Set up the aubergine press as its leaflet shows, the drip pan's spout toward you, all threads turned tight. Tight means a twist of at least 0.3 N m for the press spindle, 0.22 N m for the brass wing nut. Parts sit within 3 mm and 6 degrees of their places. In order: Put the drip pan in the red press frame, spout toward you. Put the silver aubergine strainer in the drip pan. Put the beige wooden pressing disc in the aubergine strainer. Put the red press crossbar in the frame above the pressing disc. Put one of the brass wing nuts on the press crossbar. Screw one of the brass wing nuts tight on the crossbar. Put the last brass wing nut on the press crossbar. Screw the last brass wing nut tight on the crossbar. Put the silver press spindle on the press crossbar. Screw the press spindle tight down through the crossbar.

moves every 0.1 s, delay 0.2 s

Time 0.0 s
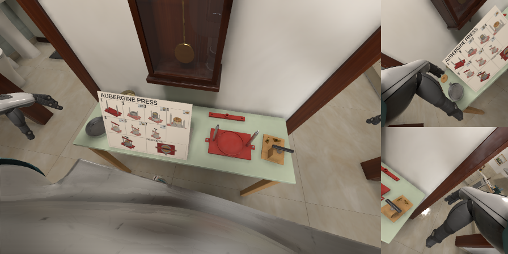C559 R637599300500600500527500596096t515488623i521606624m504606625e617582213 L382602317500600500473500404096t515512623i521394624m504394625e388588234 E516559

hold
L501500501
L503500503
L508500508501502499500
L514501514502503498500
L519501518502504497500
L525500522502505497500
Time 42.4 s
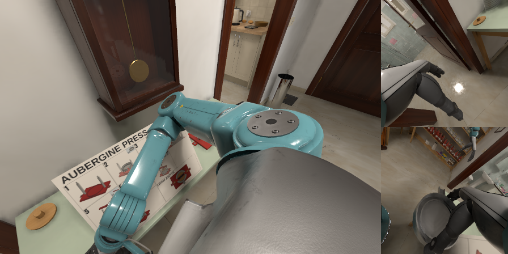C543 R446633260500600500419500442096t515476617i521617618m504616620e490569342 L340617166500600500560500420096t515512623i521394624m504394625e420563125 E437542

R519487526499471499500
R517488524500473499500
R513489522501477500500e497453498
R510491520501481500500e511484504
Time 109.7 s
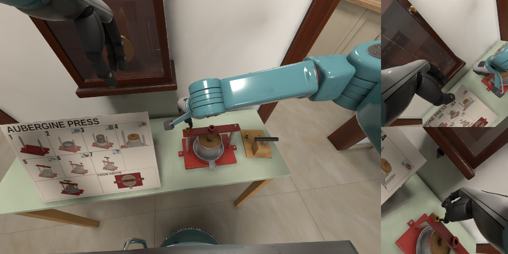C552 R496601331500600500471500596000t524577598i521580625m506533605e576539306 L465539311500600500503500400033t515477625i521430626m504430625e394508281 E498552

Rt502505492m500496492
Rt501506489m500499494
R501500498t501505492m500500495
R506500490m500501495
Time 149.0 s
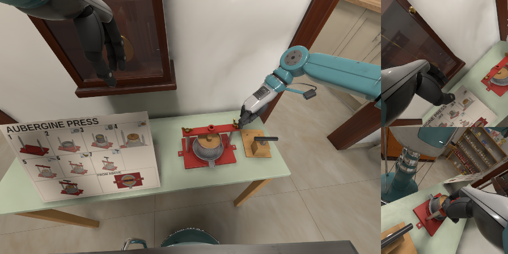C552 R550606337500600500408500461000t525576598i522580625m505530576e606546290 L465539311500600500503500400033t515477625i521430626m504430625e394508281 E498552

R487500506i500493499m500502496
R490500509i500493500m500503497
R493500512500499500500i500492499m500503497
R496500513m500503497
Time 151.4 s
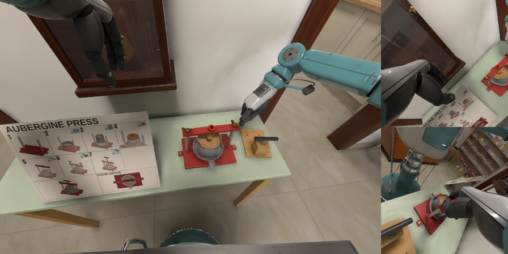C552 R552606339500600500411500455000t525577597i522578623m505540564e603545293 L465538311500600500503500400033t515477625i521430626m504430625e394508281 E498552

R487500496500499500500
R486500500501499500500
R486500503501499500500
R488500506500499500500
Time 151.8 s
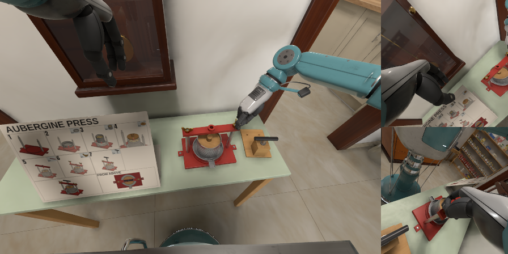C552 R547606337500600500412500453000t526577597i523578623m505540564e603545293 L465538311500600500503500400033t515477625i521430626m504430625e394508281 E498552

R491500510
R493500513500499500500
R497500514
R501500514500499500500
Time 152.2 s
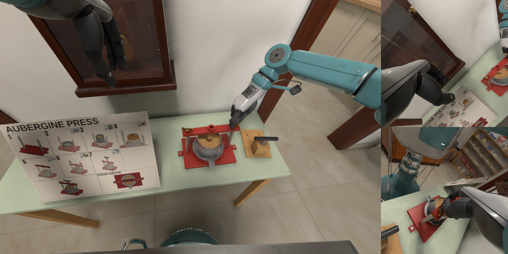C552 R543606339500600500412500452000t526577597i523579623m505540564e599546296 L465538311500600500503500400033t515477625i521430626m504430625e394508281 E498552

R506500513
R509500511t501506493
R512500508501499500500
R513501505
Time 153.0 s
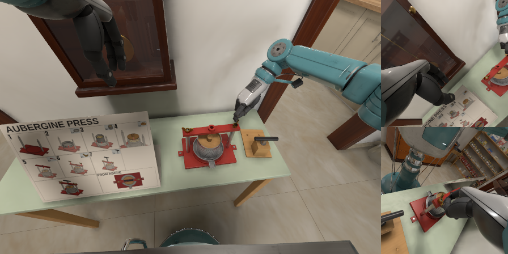C552 R548606346500600500414500450000t526578596i522580623m505540564e594547298 L465538311500600500503500400033t515477625i521430626m504430625e395508281 E498552

R505501486500498500500
R502501486
R498501486
R494500488500499500500
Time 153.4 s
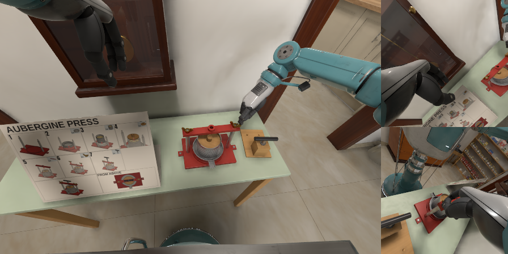C552 R551606342500600501414500448000t526578596i522579623m505540564e599546296 L465539311500600500503500400033t515477625i521430626m504430625e394508281 E498552

R491500490500498500500
R489500494
R492500497
hold
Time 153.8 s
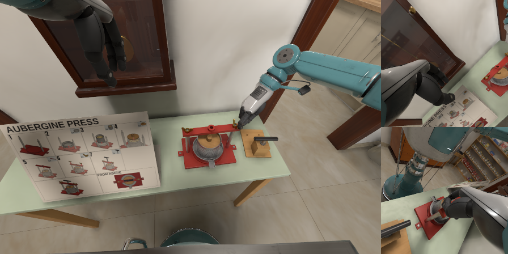C552 R549606338500600501415500447000t526578596i523579623m505540564e602546294 L465539311500600500503500400033t515477625i521430626m504430625e394508281 E498552

hold
hold
R497500501
R493500502
R491500503
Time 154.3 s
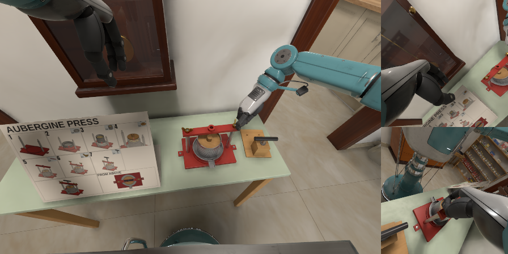C552 R548606337500600501415500447000t526578596i523579623m505540564e602546294 L465539311500600500503500400033t515477625i521430626m504430625e394508281 E498552

R491500504
R492500505
R492500507
R493500508
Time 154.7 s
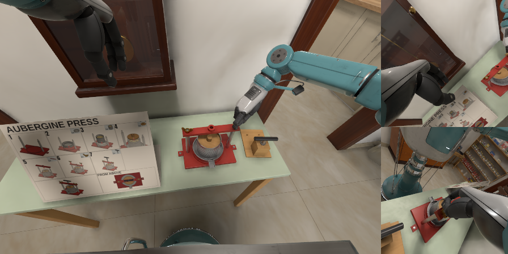C552 R545606338500600500416500446000t526578596i523579623m505540564e599546295 L465539311500600500503500400033t515477625i521430626m504430625e394508281 E498552

R494499509500501500500
R495499508
hold
hold
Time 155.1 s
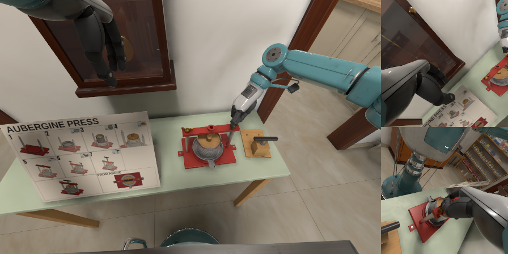C552 R543606340500600499416500446000t527578596i525579623m505540564e596547298 L465539311500600501503501400033t515477625i521430626m504430625e394508282 E498552

R499499501
R502499496
R506500494e512495494
R508499494
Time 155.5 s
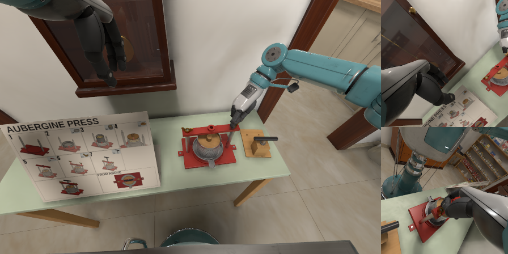C552 R543606340500600500416500446000t527578596i525580623m505540564e596547298 L465539311500600501503501400033t515477625i521430626m504430625e394508282 E498552

R507494496
R503488498
R501484500
R500484500
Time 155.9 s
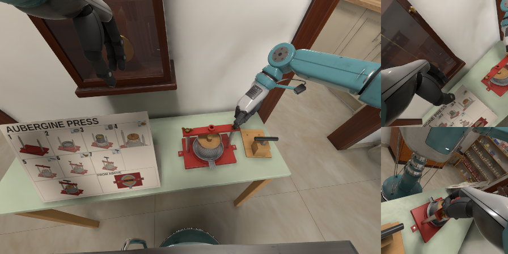C552 R546604337500600500415500447000t526578596i523580623m505540564e600545295 L465538311500600500503500400033t515477625i521430626m504430625e394508281 E498552

R500490500
R500496500
hold
R500500500
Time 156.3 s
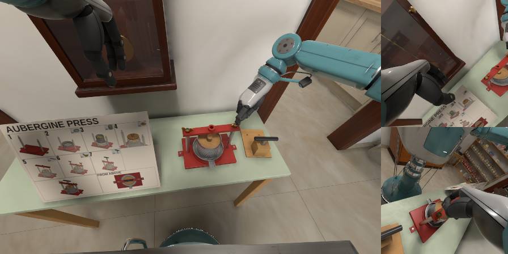C552 R546599338500600500415500447000t526578596i523580623m505540564e601543295 L465538311500600500503500400033t515477625i521430626m504430625e394508281 E498552

R500498500t498490510i498492502m500497516
R502488499500503500500t492451527m500515551
R504480499500507500500t492453525m499527554
R508488499500517500500t492461515m499529536
R511501498500526500500t495481504i500499500m499520513e525497480
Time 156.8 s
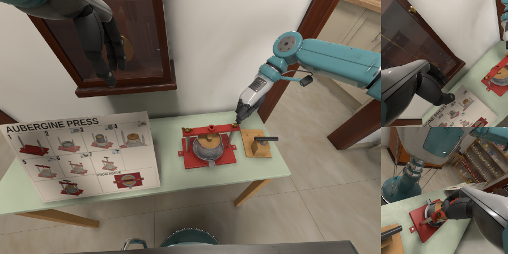C552 R546597337500600500414500448000t524564609i521574625m505537587e602542294 L465538311500600500503500400033t515477625i521430626m504430625e394508281 E498552

R514509498500530500500m500510505e527498477
R514510498500530500500t499495500
R514511497500530500500
R514511497500531501500
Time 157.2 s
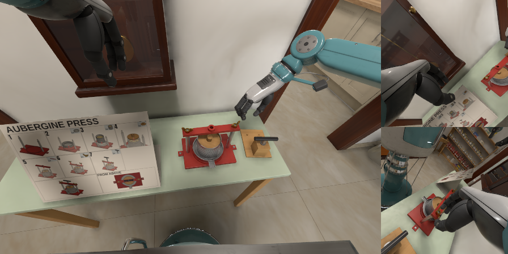C552 R549595337500600500404500473029t516525624i521572625m504568623e611540287 L465539311500600500503500400033t515477625i521430626m504430625e394508281 E498552

R514511497500531501500
R514512497500530500500
R513511498500530500500e515496477
R513511498500531500500e512496480
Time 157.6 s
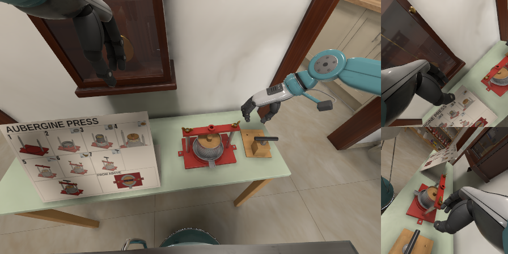C552 R556600336500600500403500524034t515522624i521572625m504571625e621540276 L465538311500600500503500400033t515477625i521430626m504430625e394508281 E498552

R514511498500531500500e511498481
R514511497500531500500e508500485
R514511498500531500500
R513511498500531500500
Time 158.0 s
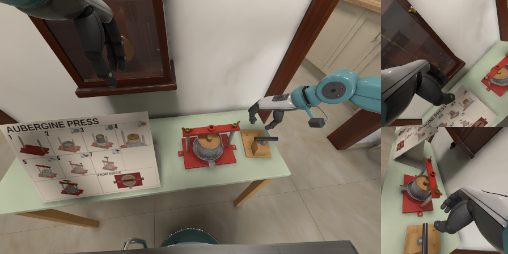C552 R561605335501600500420500560034t515522624i521572625m504571625e626540267 L465539311500600500503500400033t515477625i521430626m504430625e394508281 E498552

R514512497500531500500
R514511498501530500500
R513510499501529500500
R512509499501527500500
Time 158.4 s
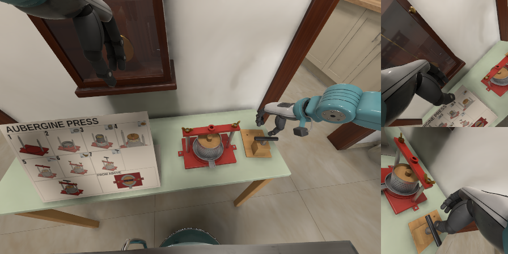C552 R567609334500600499454501589034t515522624i521572625m504571625e628541263 L465538311500600500503500400033t515477625i521430626m504430625e394508281 E498552

R509507499500521500500
R506505499500515500500
R503503500500508500500
R501501500
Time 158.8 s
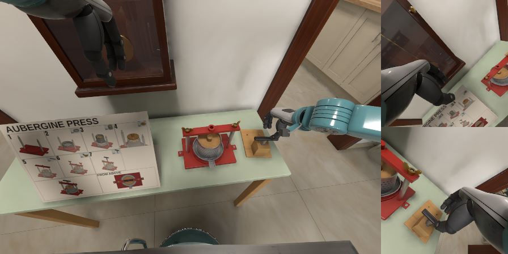C552 R573614333500600500495500600034t515522624i521572625m504571625e628544263 L465538311500600500503500400033t515477625i521430626m504430625e394508281 E498552

hold
hold
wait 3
R500511500
R500521499
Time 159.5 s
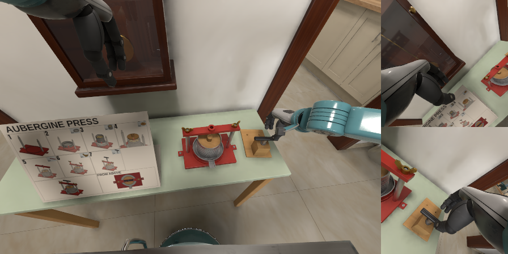C552 R574614333500600500503500600034t515522624i521572625m504571625e628544263 L465538311500600500503500400033t515477625i521430626m504430625e394508281 E498552

R499525499
R499521500
R500512500e498501504
R500504500
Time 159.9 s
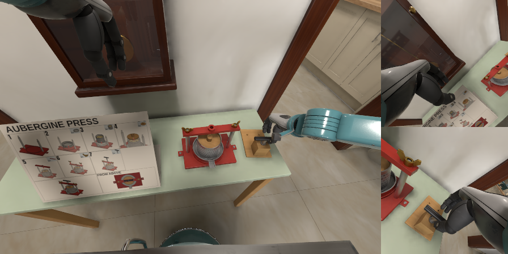C552 R574620332500600500502500600034t515522624i521572625m504571625e627547265 L465538311500600500503500400033t515477625i521430626m504430625e394508281 E498552

hold
hold
Rt500502500i500498500m500498500
Rt500504500i500496500m500496500
